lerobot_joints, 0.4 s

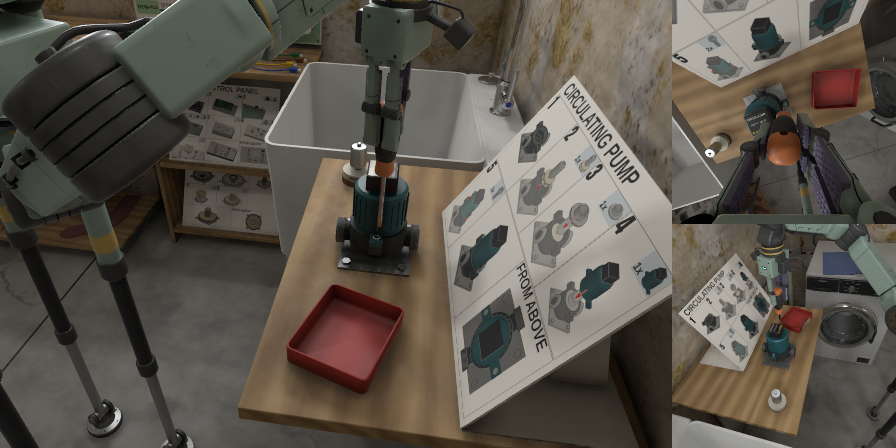R joints 30 120 -67 92 -57 108 80, 627 191 239, 0 0 -100, -12 -99 0, 31. Torso joints 602. Base. Camera 790 -364 511, -31 74 -60, 92 40 2
{"j1.pos": 30.2, "j2.pos": 120.4, "j3.pos": -67.3, "j4.pos": 92.4, "j5.pos": -56.9, "j6.pos": 108.0, "j7.pos": 80.5, "grip.pos": 26, "t1.pos": 602.4, "forward.pos": 0.0, "left.pos": 0.0, "turn_left.pos": 0.0}

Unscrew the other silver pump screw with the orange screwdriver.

{"j1.pos": 30.8, "j2.pos": 121.3, "j3.pos": -68.1, "j4.pos": 92.6, "j5.pos": -56.1, "j6.pos": 107.2, "j7.pos": 134.4, "grip.pos": 18, "t1.pos": 603.5, "forward.pos": 0.0, "left.pos": -0.1, "turn_left.pos": 0.0}
